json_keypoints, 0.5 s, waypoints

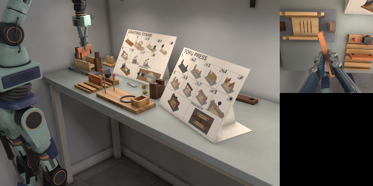R 527 40 200, -1 0 -100, 11 -99 0, 11. Base. Camera -751 -1356 612, 74 57 -37, 59 -80 -5
{"arm": {"points": [527.9, 41.0, 320.0, 525.5, 55.7, 199.9, 528.8, 25.2, 200.0]}, "base": [0.0, 0.0, 0.000]}

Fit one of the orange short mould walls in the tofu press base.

{"arm": {"points": [597.7, 56.5, 287.4, 599.5, 66.4, 167.4, 596.4, 46.6, 167.4]}}
